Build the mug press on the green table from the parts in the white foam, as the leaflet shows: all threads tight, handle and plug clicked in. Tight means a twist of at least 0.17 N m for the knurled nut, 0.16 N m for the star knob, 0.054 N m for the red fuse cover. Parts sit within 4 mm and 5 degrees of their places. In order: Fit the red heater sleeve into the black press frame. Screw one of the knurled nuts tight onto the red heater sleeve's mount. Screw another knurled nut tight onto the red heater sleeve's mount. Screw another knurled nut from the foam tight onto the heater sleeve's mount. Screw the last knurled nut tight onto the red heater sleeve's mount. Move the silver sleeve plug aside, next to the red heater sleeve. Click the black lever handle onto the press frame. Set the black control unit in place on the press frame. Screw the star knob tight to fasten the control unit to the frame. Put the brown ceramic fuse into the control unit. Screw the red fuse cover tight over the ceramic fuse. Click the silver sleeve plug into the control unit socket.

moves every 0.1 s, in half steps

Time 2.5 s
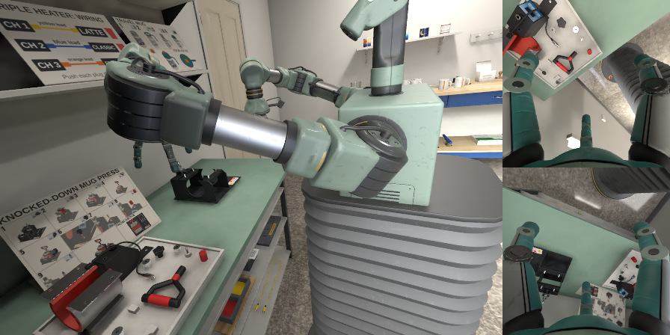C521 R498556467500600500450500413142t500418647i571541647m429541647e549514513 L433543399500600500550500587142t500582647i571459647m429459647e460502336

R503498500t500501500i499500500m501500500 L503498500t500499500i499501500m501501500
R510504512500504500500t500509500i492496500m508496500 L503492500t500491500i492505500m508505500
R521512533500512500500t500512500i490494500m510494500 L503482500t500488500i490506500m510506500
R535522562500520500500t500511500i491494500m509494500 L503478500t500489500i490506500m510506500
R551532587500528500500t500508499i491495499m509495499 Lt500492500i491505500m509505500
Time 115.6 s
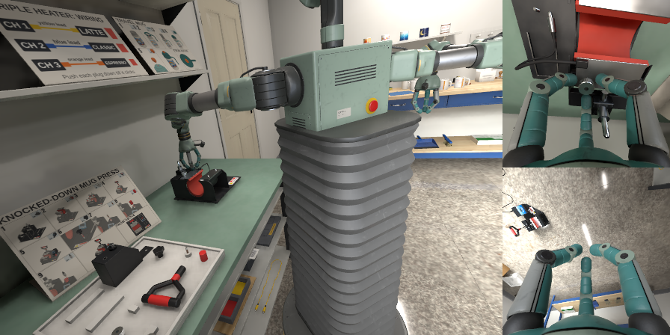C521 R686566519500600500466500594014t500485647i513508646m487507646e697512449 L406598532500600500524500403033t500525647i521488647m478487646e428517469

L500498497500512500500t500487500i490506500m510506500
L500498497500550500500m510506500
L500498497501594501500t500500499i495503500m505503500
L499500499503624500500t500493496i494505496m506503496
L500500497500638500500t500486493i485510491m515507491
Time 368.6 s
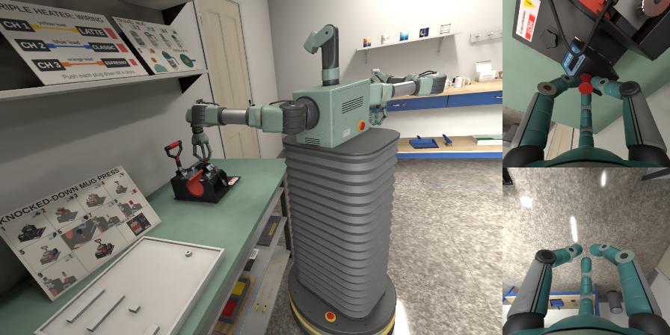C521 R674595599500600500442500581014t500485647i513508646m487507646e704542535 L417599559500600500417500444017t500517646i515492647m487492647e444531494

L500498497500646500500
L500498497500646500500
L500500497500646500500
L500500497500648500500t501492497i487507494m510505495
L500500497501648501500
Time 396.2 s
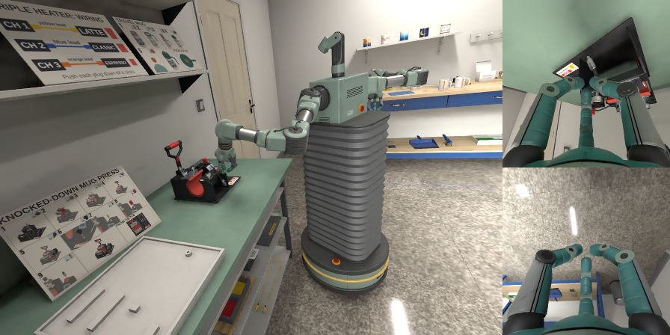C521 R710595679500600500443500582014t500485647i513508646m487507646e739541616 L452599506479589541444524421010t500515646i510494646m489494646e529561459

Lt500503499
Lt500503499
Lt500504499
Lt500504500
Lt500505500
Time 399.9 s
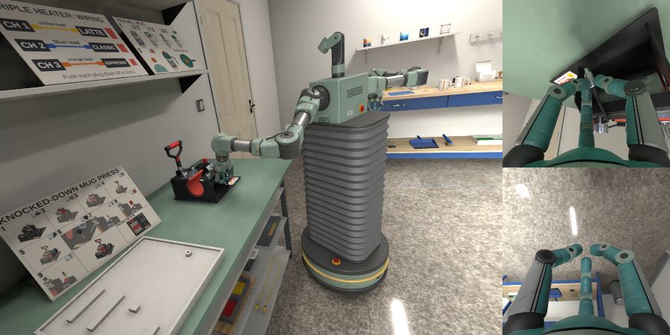C521 R710595679500600500443500582014t500485647i513508646m487507646e739541616 L448613512485588545440528425006t500522645i505498647m495498647e523566464

hold
hold
hold
L503490494481494494500
L507482490463488488500
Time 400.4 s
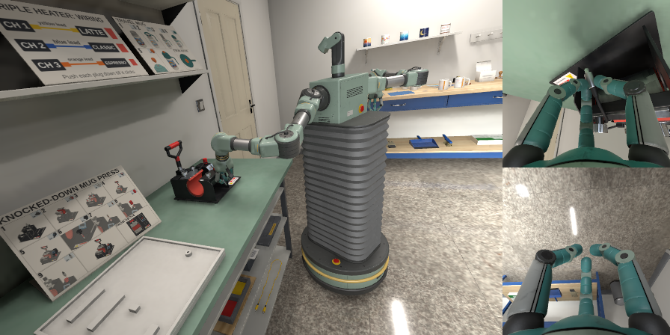C521 R710595679500600500443500582014t500485647i513508646m487507646e739541616 L448613512486590540441525423005t500522645i505498647m495498647e523565464

L509474487447482484500
L508468485441480482500e440424518
L504462484442488474500
L496454483447498466500
L488446486454510455500
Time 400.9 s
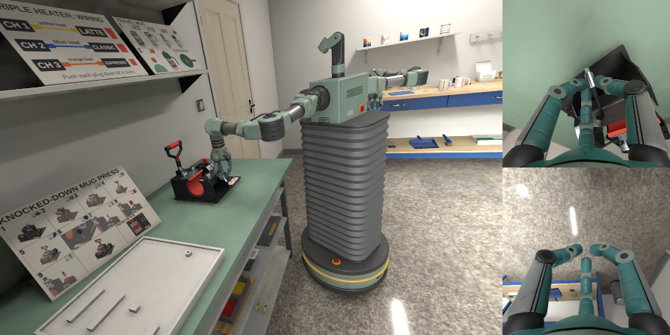C521 R710595679500600500443500582014t500485647i513508646m487507646e739541616 L449606507501600501450501413005t500521645i505498647m495497647e510548468

L480438492461516451500
L468430503471514457500
L458424510482508470500
L454430518491502481500
L457440523495496490500t500477488
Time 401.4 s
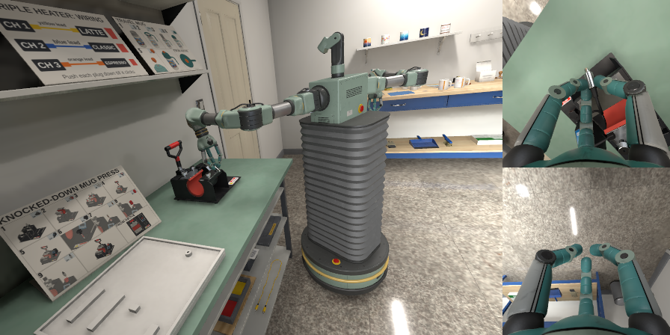C521 R710595679500600500443500582014t500485647i513508646m487507646e739541616 L442591507525595483444500417005t500521645i505498647m495497647e491539485

L463450526497492494500
L469460528499490499500
L476466529500490500500
L479470529500490503500
L482472529502490504500
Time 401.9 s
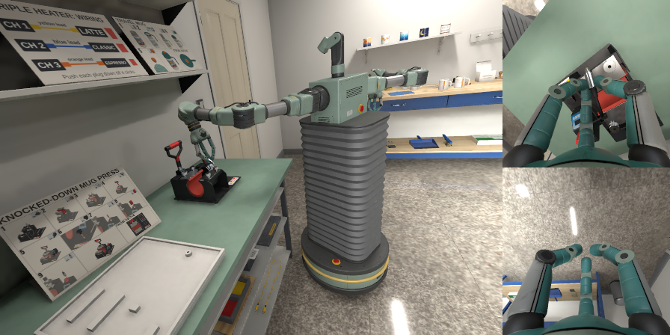C521 R710595679500600500443500582014t500485647i513508646m487507646e739541616 L436585513527595484449500414005t500521645i505498647m495497647e484538496

L487476535502484504500
L501480555503474506500e491486519
L518484576502462507500e496490510
L531488591502458507500e501494501
L538492594502456507500e503496500
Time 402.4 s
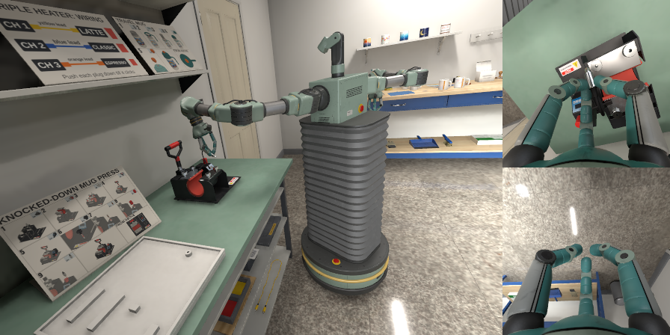C521 R710595679500600500443500582014t500485647i513508646m487507646e739541616 L437581528526596491470499405005t500521645i505498647m495497647e482536499

L541494594502456507500
L537494596503454508500
L526496596502452513500
L510496599501450517500
L495496601499450518500
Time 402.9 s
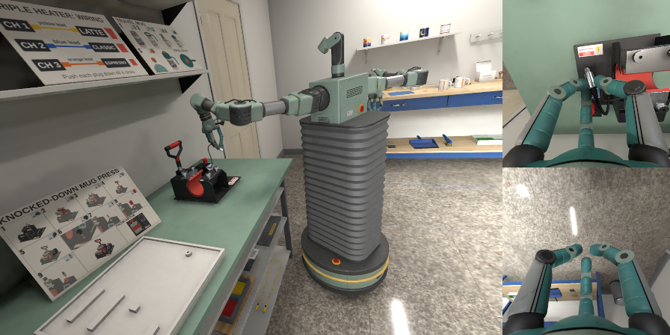C521 R710595679500600500443500582014t500485647i513508646m487507646e739542616 L442581549519598499504498400005t500521645i505498647m495497647e481536501

L484496601497448521500
L476496600497448521500
L472496596496450526500
L462498590494456530500
L450500576492468539500
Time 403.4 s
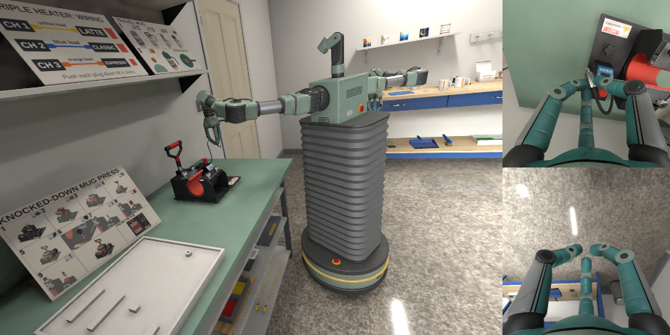C521 R710595679500600500442500582014t500485647i513508646m487507646e739542616 L437581568503600499536498407005t500521645i505498647m495497647e476535513

L433504553487488547500
L419506532483506555500
L413510515479518559500
L415512501479524559500
L428520478483534555500
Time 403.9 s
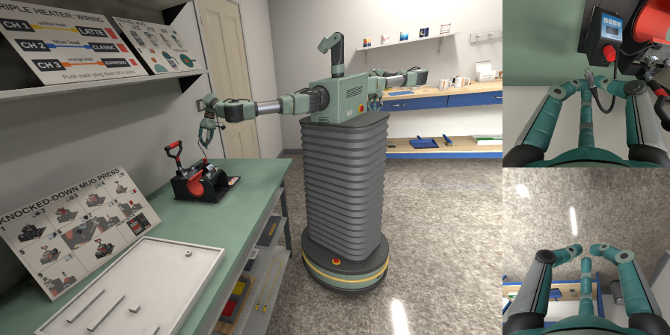C521 R710595679500600500443500582014t500485647i513508646m487507646e739542615 L417583575462592488532501405005t500521645i505498647m495497647e474536521

L444528455488544546500
L461536432492552539500
L474540428496552531500
L486544441497538521500
L493542466499522513500
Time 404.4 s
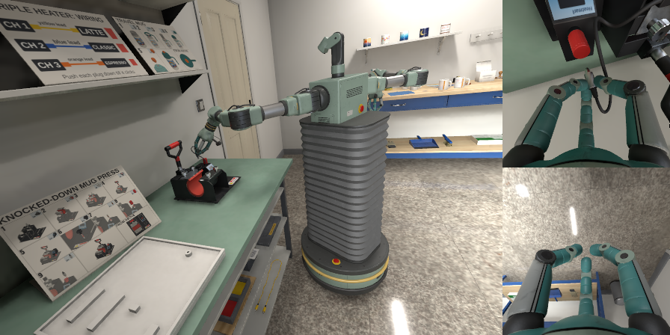C521 R710595679500600500443500582014t500485647i513508646m487507646e739542615 L409591563439579500500500400005t500521645i505498647m495497647e480542503

L498530487
hold
hold
hold
hold
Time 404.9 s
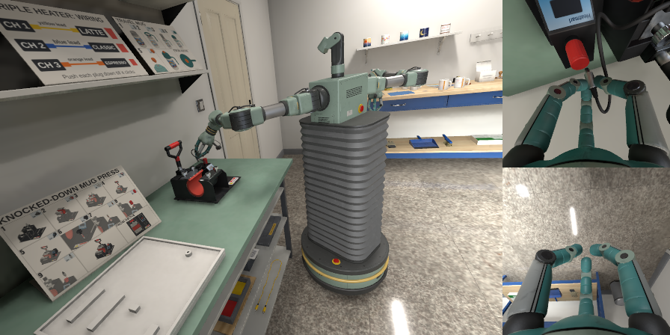C521 R710595679500600500443500582014t500485647i513508646m487507646e739542616 L409594562437578501498500400005t500521645i505498647m495497647e481542501

hold
hold
L499510499506496497500
L499520499507490495500
L497528497507490495500
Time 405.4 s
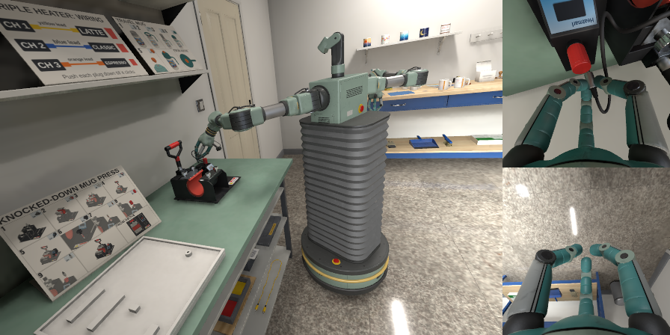C521 R710595679500600500443500582014t500485647i513508646m487507646e739542616 L408597562439579501501502400005t500521645i505498647m495497647e481543501

L500526497
L501522499
L501518499
L501510499
hold
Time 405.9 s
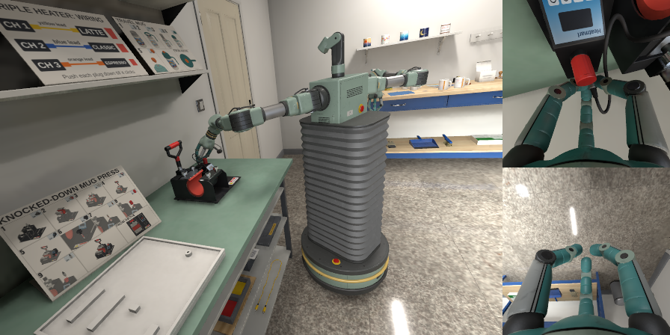C521 R710595679500600500443500582014t500485647i513508646m487507646e739542615 L409600562439579501503504400005t500521645i504498647m495497647e480544502

hold
hold
L500510497
L501516499
L501522499
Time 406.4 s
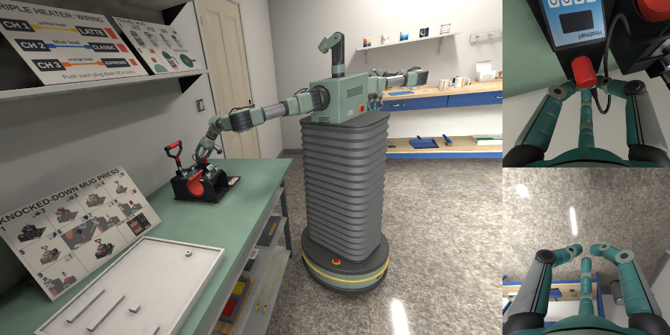C521 R710595679500600500443500582014t500485647i513508646m487507646e739542616 L409601562439579501503504400005t500521645i504498646m495497647e480544502

L500524500
L499524499
hold
hold
hold
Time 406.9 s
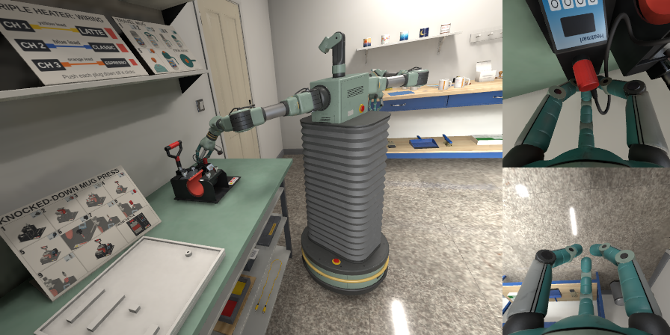C521 R711595679500600500443500582014t500485647i513508646m487507646e739542616 L409603562438579501503503400005t500521645i504498646m494497647e480544503

L497518497503500494500
L497510497507500493500
L498512496508500494500
L498512496508500497500
L501512496506500503500
